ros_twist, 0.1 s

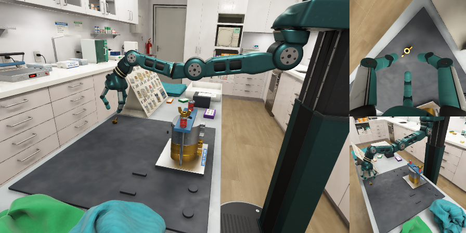R 767 19 973, 9 0 -100, -97 -21 -8, 51, tips 0 -34 153, 29 17 152, -29 17 153. Base. Camera 397 826 1287, 10 -92 -38, -99 -13 5

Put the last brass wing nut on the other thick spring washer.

twist: {linear: {x: 0.001, y: 0.000, z: -0.076}, angular: {x: 0.00, y: 0.00, z: 0.00}}
gripper: {position: 0.051}
thumb: {thumb_x: 0.000, thumb_y: 0.000, thumb_z: 0.000}
index: {index_x: 0.000, index_y: 0.000, index_z: 0.000}
middle: {middle_x: 0.000, middle_y: 0.000, middle_z: 0.000}
cmd_vel: {linear: {x: 0.000, y: 0.000}, angular: {z: 0.00}}
